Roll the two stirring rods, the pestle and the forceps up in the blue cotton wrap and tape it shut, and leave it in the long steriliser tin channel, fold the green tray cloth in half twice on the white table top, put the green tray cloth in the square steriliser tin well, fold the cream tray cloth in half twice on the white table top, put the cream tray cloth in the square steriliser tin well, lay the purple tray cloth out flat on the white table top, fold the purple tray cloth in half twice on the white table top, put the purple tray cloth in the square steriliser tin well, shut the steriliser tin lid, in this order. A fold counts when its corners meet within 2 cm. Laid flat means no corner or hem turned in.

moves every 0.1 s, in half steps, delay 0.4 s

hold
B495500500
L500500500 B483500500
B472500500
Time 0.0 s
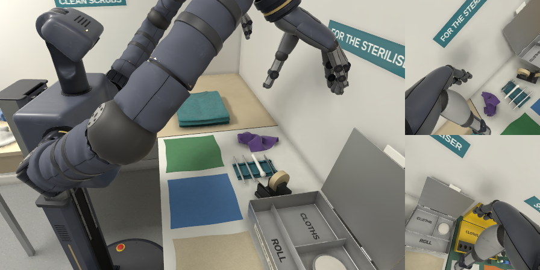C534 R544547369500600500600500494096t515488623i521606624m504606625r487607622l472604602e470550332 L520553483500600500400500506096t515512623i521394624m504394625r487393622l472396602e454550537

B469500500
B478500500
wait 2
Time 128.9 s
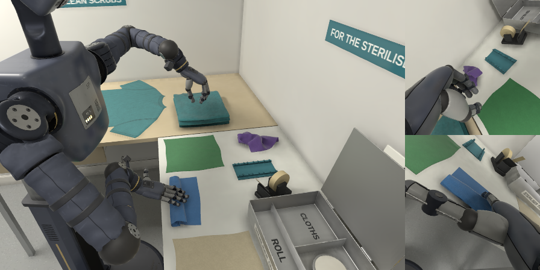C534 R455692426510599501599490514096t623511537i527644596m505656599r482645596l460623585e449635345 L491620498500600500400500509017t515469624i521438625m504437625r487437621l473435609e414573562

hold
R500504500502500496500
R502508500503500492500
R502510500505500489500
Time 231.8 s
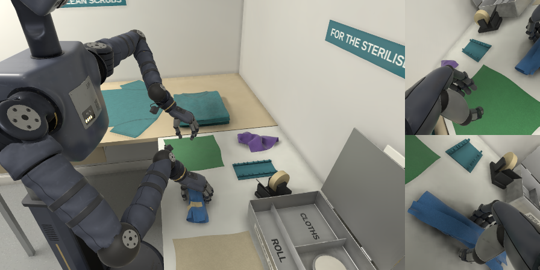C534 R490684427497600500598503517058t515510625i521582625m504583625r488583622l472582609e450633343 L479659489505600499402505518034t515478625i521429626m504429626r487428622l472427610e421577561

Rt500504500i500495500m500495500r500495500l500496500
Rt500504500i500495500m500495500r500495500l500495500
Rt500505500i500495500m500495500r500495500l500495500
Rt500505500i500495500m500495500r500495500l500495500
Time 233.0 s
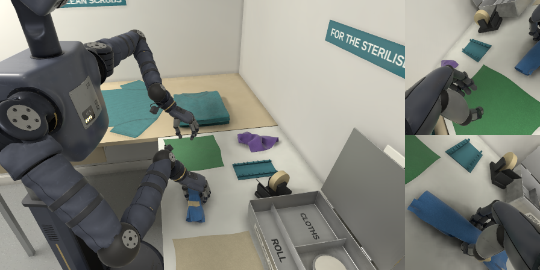C534 R490684427497600500598503517030t515522625i521567626m504566626r488564622l472565609e450633343 L479659489505600499402505518034t515478625i521429626m504429626r487428622l472427610e421577561

Rt500503499i500499499m500495500r500493499l500494500
Rm500494499l500493499
Rm500494500r500494499
Rm500494499r500494500
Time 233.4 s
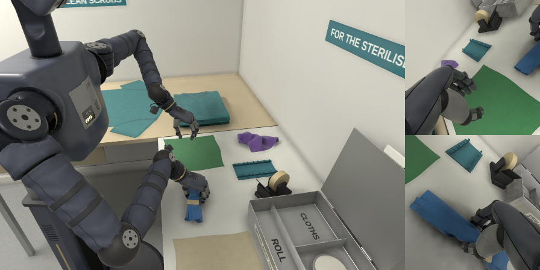C534 R490684427497600500598503517024t515523625i521563626m504561625r487558622l472558610e450633343 L479659489505600499402505518034t515478625i521429626m504429626r487428622l472427610e421577561

Ri500501500m500494499l501498500
Rt500513498i500498499m500498498r501502499l501505500
Rt500519496i500494498m501497497
Rt501524494i499491498m501495497
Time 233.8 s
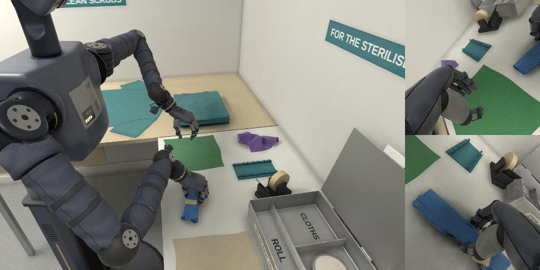C534 R490684427497600500598503517024t516520625i521562625m504557626r487552622l472551609e450633343 L479659489505600499402505518034t515478625i521429626m504429626r487428622l472427610e421577561

hold
Rr500499500
Rt500514496i500492498m500494498l500499500
Rr500498500
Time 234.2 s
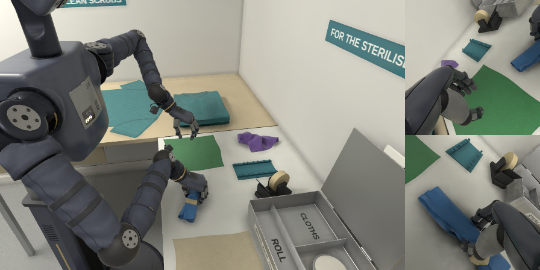C534 R490684427497600500598503517019t516525624i521561625m504556626r487553622l473554609e450633343 L479659489505600499402505518034t515478625i521429626m504429626r487428622l472427610e421577561

Rt500514496l500498500
Rt500515496i500491497
Rm501494498r500497499
Rl500499500
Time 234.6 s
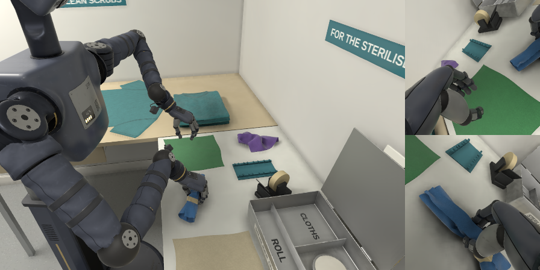C534 R490684427497600500598503517011t517532623i521560625m504555625r487554622l473555609e450633343 L479659489505600499402505518034t515478625i521429626m504429626r487428622l472427610e421577561

Rt500515496
Rl500499500
hold
Ri499491497m500493497
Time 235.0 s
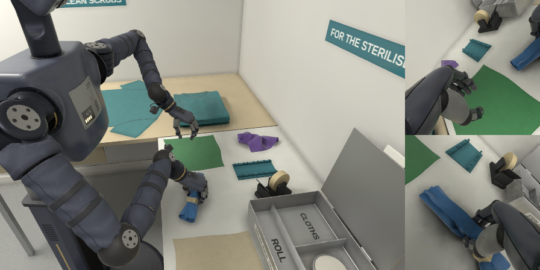C534 R490684427497600500598503517010t517532623i521559625m504554625r487554622l472554609e450633343 L479659489505600499402505518034t515478625i521429626m504429626r487428622l472427610e421577561

R498500500
R500496500
R500492500
R500488500l500499500
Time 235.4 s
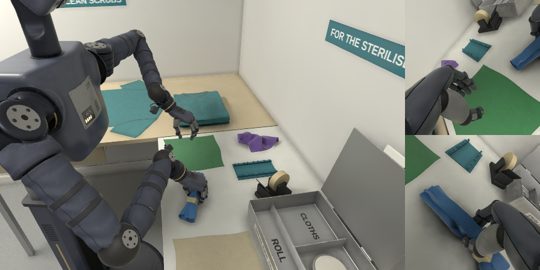C534 R490684427497600500598503517010t517532624i521559625m505554626r487553622l472553609e450633343 L478659489505600499402505518034t515478625i521429626m504429626r487428622l472427610e421577561

R500486500498498502500t500510497r501497500
R502486500t500508497i500494498m500496499l500498500
R504486500500496500500r500498500
R502486498500496502500
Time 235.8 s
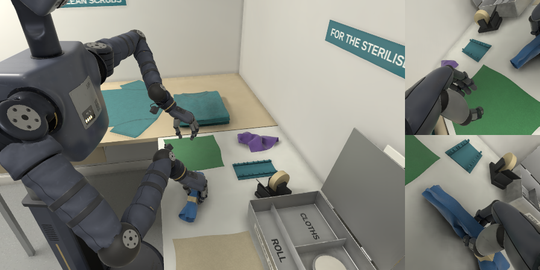C534 R490683427497600500598503517002t517537622i521557624m504551624r487552622l472553609e450633343 L479659489505600499402505518034t515478625i521429626m504429626r487428622l472427610e421577561

R502486496500496502500t500509497i500494498r500498499
R502486496500494502500m500496498l500499500
R502488498500494502500i500493498
R502488498500496502500l500499500
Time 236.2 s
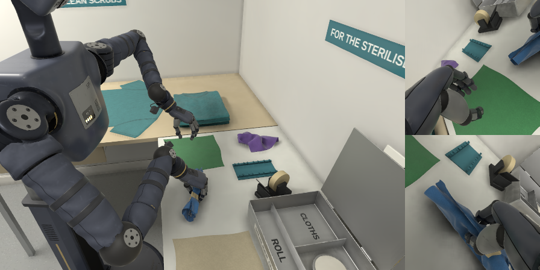C534 R490680427496600499598504519000t517540622i521555624m504549624r488550622l472551609e452632343 L479659489505600499402505518034t515478625i521429626m504429626r487428622l472427610e421577561

R502488498498496502500t500510497r500498500
R502488498498494502500i499493498m501496499l501499500
R502492498
Rt500511496l501498500
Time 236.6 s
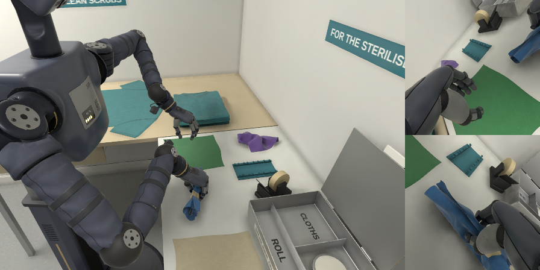C534 R490678426494600499597506523000t517540622i521555624m504549624r487549622l472551610e453630341 L479659489505600499402505518034t515478625i521429626m504429626r487428622l472427610e421577561

R500498500i499492497m500495498
hold
hold
Rt500512496
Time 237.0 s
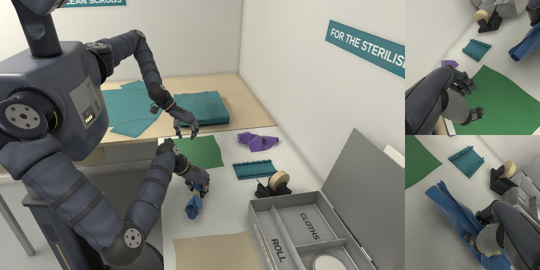C534 R491676426493600498596507526000t517540623i521554625m504548625r487549622l472550610e454629341 L479659490505600499402505518034t515478625i521429626m504429626r487428622l472427610e421577561

Rl500500499
hold
Ri500491497
hold
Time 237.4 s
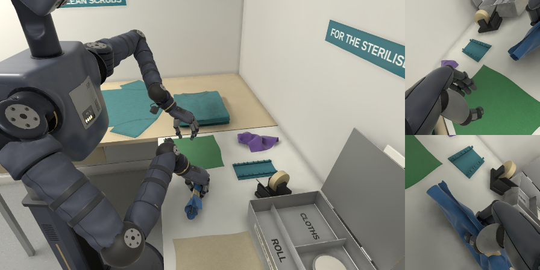C534 R491676426493600498596507526000t517540623i520554625m504547625r487548622l472549610e454629341 L479659489505600499402505518034t515478625i521429626m504429626r487428622l472427610e421577561

hold
Rt500513495
Rm500495498
hold
